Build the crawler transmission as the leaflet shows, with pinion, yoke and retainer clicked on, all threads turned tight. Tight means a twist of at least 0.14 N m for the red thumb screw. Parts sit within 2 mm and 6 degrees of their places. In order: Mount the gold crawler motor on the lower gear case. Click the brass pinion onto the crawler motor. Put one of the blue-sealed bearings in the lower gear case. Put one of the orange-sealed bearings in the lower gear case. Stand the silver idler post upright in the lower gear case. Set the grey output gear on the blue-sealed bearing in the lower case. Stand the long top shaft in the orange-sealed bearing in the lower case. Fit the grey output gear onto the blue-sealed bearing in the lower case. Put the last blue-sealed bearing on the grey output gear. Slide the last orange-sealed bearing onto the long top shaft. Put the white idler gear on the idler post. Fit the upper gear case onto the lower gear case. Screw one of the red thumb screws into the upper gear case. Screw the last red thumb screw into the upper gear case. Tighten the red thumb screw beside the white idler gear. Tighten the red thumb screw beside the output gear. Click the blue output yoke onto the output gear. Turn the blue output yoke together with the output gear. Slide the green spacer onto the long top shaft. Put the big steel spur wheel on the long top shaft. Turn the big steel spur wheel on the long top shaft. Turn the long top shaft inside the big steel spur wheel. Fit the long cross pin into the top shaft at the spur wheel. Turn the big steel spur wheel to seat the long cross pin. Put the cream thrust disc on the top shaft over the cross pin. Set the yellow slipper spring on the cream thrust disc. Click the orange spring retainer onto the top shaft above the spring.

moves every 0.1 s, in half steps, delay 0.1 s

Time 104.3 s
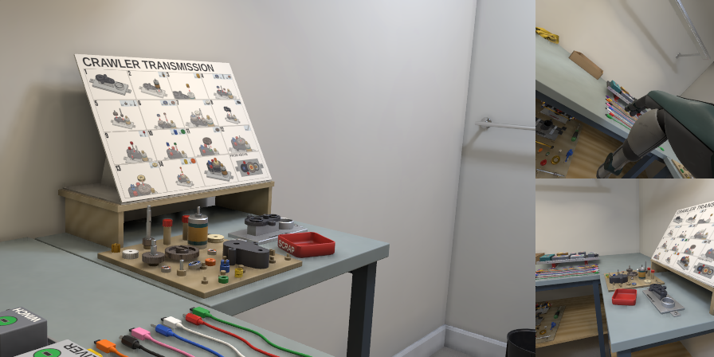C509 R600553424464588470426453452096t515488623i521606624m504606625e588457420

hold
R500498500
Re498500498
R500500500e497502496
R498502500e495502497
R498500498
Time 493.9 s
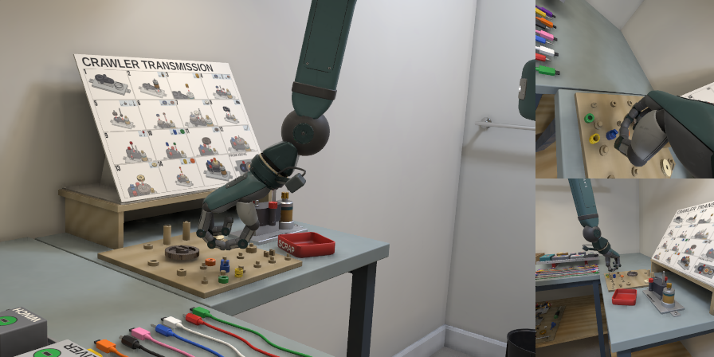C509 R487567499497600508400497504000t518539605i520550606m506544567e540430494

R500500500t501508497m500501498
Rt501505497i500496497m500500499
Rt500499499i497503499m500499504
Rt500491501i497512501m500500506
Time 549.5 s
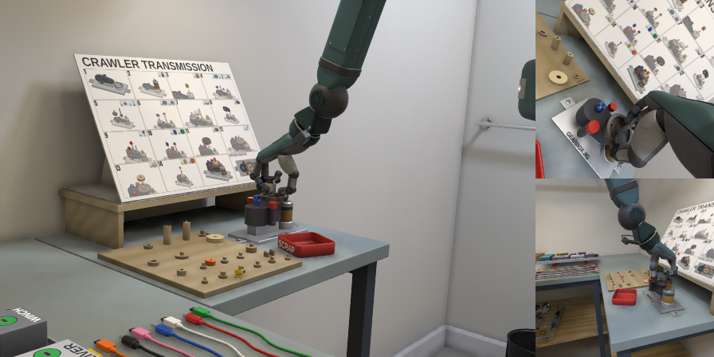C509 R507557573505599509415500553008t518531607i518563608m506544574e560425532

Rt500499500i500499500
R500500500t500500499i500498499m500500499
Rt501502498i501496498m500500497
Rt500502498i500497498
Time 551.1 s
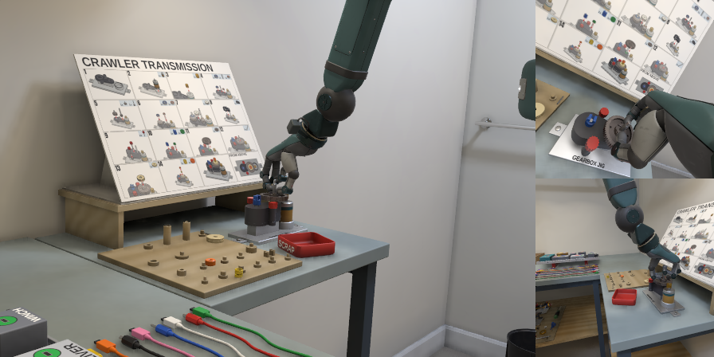C509 R507557572482598489445500584007t518531607i518562608m506544563e561425534

R500500500497508506500
hold
R500500500500500500500
hold
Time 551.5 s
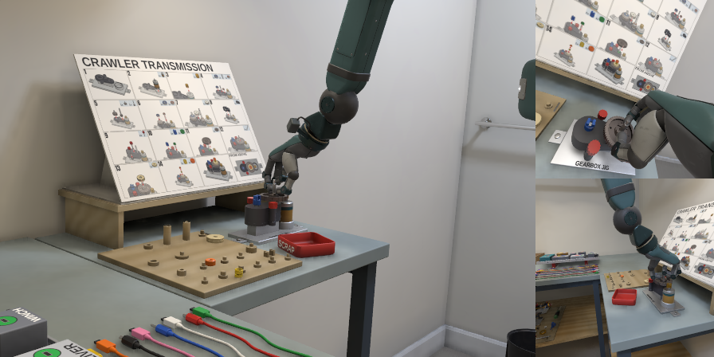C509 R507557572479597488448500586008t517531607i518562608m506545562e561425534

hold
Rt500505498i501494497
Rt500502499i500497499
Rt500499500i500501500
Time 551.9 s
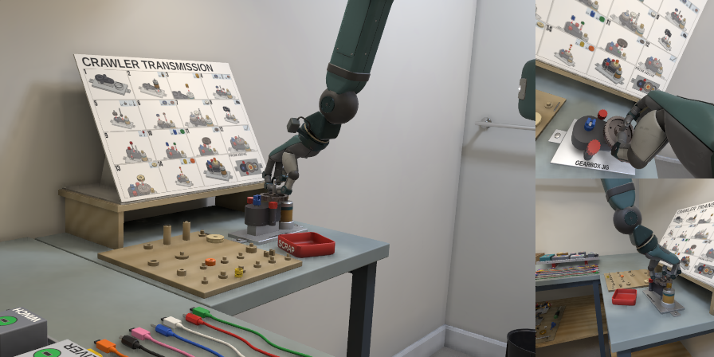C509 R507557572480597488448500586008t517531607i518562608m506545562e561425534

Rt500497500i500503500
hold
Rt500499500m500499503
Rt500501500m500498507
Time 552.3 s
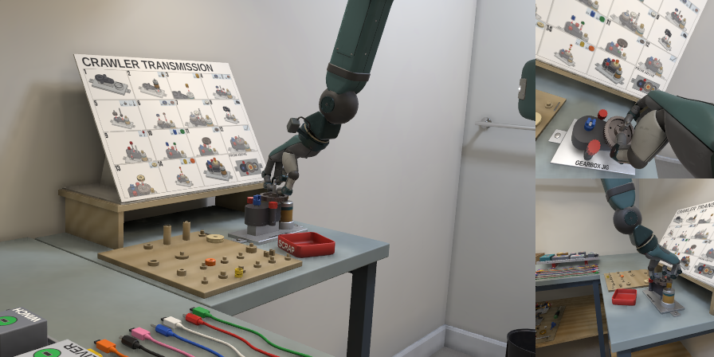C509 R507557572480597488448500586012t517528607i518565608m506545563e561425534

R498494501m500498507
R496486502501496497500m500499507
R496486502m500501505
Rm500501504
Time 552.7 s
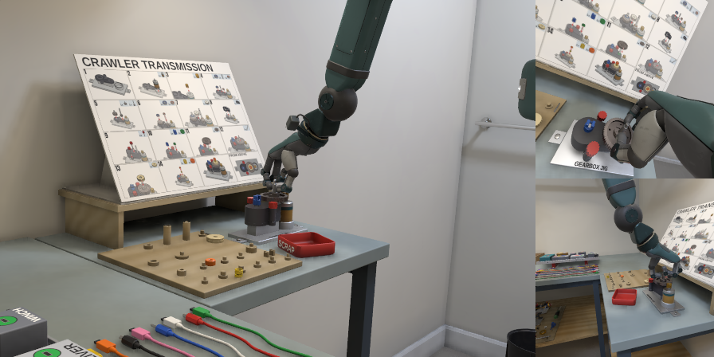C509 R507555573481597488447500585010t517529607i518565608m506543572e561424534

hold
Ri500500499
Rt500502500i500497500
Rt500505500i500495500
Ri500495500
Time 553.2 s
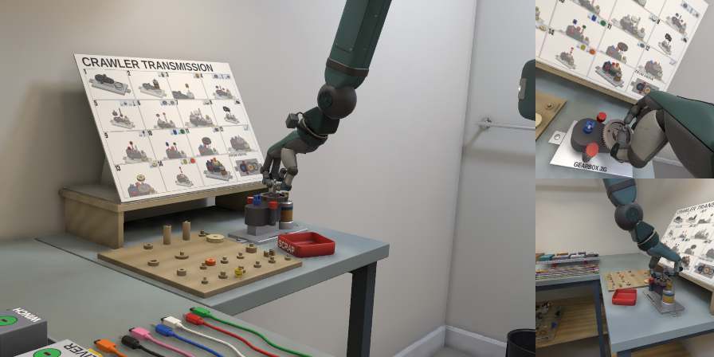C509 R507555573481597488447500585007t517531607i518563608m506543574e561424534

Ri501494500
Ri501495500
Rt500501500i501495500
Rt500497500i500494500
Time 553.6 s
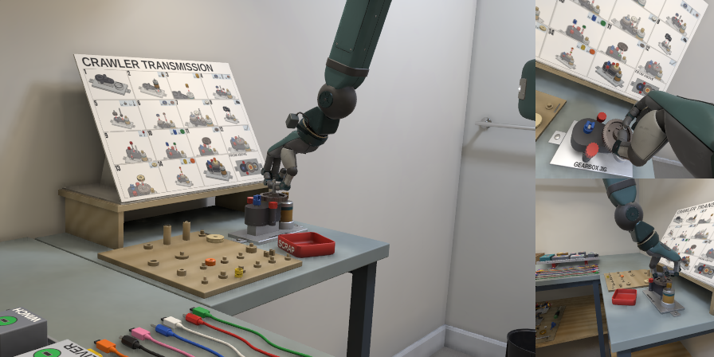C509 R507555573481597488447500585001t517534607i519556608m506543574e561424534

Ri500495499
Rt500501499i500499499
Rt501505498i501498498m500500498
Rt501506497i501498497m500500497
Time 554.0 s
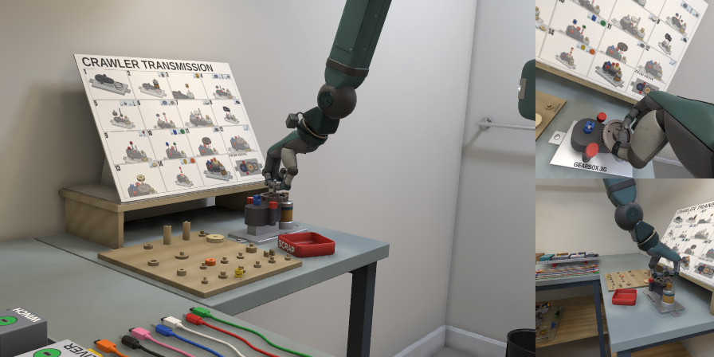C509 R507555573481597488447500585000t517534606i519554608m506544573e561424534

R500500500504492495500m500500497
R498498501510482488500t500505499i500495498m500500497
R497498499512474484500t500504499m500500497
R497498499514472483500i501495498m500500497
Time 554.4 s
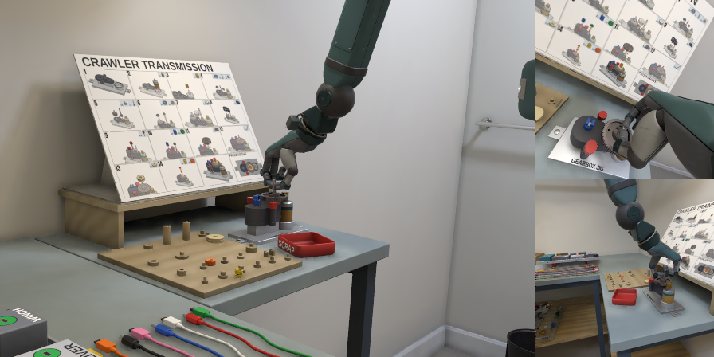C509 R507555573489599491438500578000t518535606i519553608m507544569e561423533

R499500498514470483500t500505498i501495497m500500497
R499500498515472485500
R499500498516472487500m500500497
R499500498516472487500
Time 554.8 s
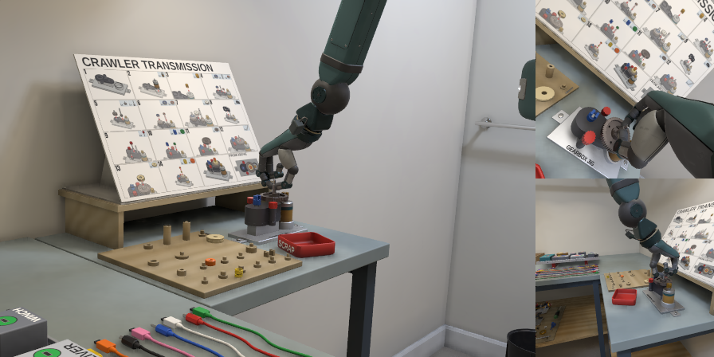C509 R507555573500600501423500564000t517535606i519553608m507544566e561423532

R499500498516470487500
R499500498517470489500t501505498m500501498
R499500498519472490500
R499500498519472492500
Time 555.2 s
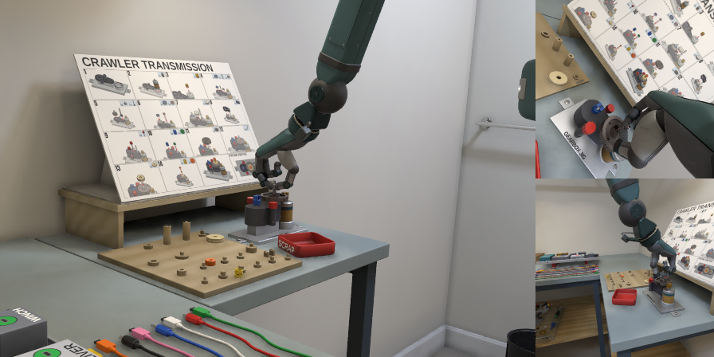C509 R507555573507599514412500547000t518535606i519553608m507545563e560423532

R500500500514480492500
R500500500
hold
R500500500500500500500
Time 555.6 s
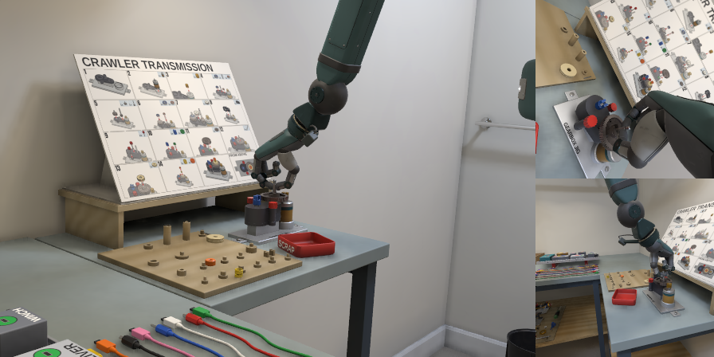C509 R507555573509597521408500538000t518535606i519553608m507545563e560423531

hold
hold
Rt500503499i501497499
Rt500501500i500499500
Rt500498500i500502500
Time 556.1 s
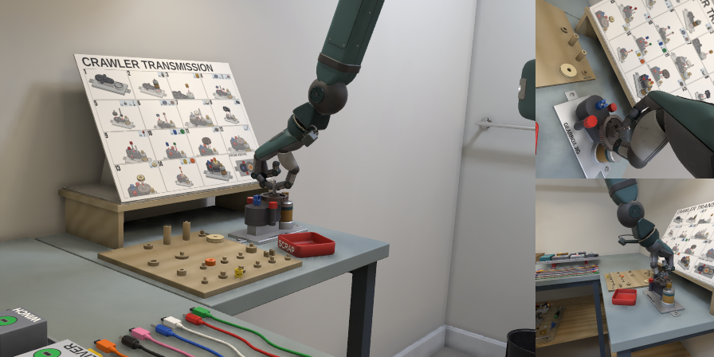C509 R507555573509597521408500538000t518535606i519553608m507545563e560423531

Rt500496500i499504500
Rt500495501i499504499
Rt500497500i499504500m500500501
Rt500501500i499504500m500499505
